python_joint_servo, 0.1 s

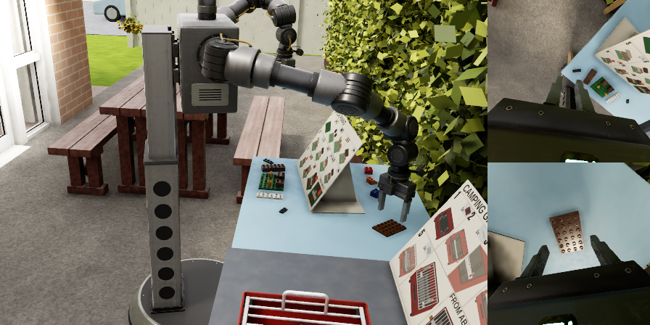R joints 82 25 -125 53 -55 16 -80, 621 -360 63, 0 0 -100, 42 -91 0, 80. L joints 122 46 -119 135 -71 12 10, 396 300 319, 0 1 -100, 24 -97 -1, 25. Torso joints 789. Base. Camera -80 -1591 804, 15 90 -40, 99 -15 3
right.servo_j([1.435, 0.435, -2.178, 0.926, -0.952, 0.272, -1.392])
right.gripper.move(0.080)
left.servo_j([2.130, 0.796, -2.085, 2.359, -1.243, 0.203, 0.168])
left.gripper.move(0.025)
torso.move(0.789)
base.move(0.000, 0.000, 0.000)

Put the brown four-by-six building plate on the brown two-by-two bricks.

right.servo_j([1.411, 0.417, -2.185, 0.883, -0.937, 0.286, -1.403])
right.gripper.move(0.084)
base.move(0.000, 0.000, 0.001)
